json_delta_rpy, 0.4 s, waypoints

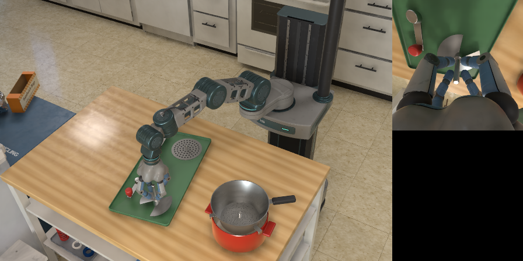R 757 -164 74, 8 -2 -100, 36 93 1, 27, tips 0 -22 158, 23 0 157, 0 24 157, -24 0 157. Base. Camera 1553 634 1359, -60 -44 -67, -54 84 -6

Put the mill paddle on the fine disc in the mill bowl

{"arm": {"position": {"x": -0.1, "y": -1.1, "z": -14.8}, "rotation": {"roll": 0.0, "pitch": -0.2, "yaw": -0.1}, "grip": 0.08, "thumb": {"thumb_x": 0.0, "thumb_y": 9.1, "thumb_z": 0.1}, "index": {"index_x": -7.7, "index_y": 0.0, "index_z": 0.1}, "middle": {"middle_x": 0.0, "middle_y": -6.3, "middle_z": 0.0}, "ring": {"ring_x": 6.2, "ring_y": 0.0, "ring_z": 0.0}}, "base": {"forward": 0.2, "left": 0.0, "turn_left": 0.0}}
